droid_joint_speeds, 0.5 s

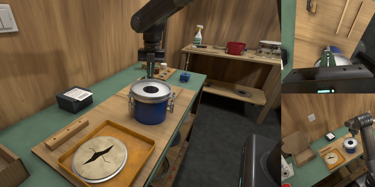R joints 10 43 77 0 60 -125, 587 -156 964, 0 0 -100, -90 -43 0, 4. Torso joints 482. Base. Camera 269 395 1230, 48 -72 -49, -82 -57 2

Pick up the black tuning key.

[0.00, -0.02, -0.01, 0.00, 0.03, 0.00, 0.87, 0.000, 0.000, 0.000, 0.000]
